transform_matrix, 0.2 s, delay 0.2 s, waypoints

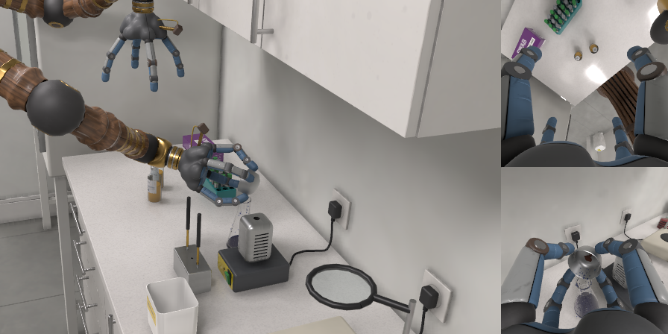R 859 -417 201, 82 -54 -20, -49 -47 -73, 61, tips 0 -40 179, 41 0 179, 0 41 179, -40 0 178. L 691 -22 380, 0 0 -100, 0 -100 0, 195, tips 0 110 179, 110 0 179, 0 -110 179, -110 0 179. Camera 278 -1676 904, 38 82 -43, 92 -40 6
right matrix: -0.296 -0.492 0.819 0.859 -0.699 -0.473 -0.537 -0.417 0.651 -0.731 -0.204 0.201; gripper: 0.061; thumb: 0.000 -0.040 0.179; index: 0.041 0.000 0.179; middle: 0.000 0.041 0.179; ring: -0.040 0.000 0.178
left matrix: 1.000 0.000 -0.002 0.691 0.000 -1.000 0.002 -0.022 -0.002 -0.002 -1.000 0.380; gripper: 0.195; thumb: 0.000 0.110 0.179; index: 0.110 0.000 0.179; middle: 0.000 -0.110 0.179; ring: -0.110 0.000 0.179

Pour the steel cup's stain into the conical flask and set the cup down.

right matrix: -0.181 -0.626 0.758 0.842 -0.836 -0.308 -0.454 -0.404 0.517 -0.716 -0.468 0.211; gripper: 0.047; thumb: 0.000 -0.037 0.178; index: 0.035 0.002 0.177; middle: 0.002 0.034 0.177; ring: -0.036 0.000 0.177
left matrix: 1.000 0.000 -0.001 0.692 0.000 -1.000 0.001 -0.022 -0.001 -0.001 -1.000 0.380
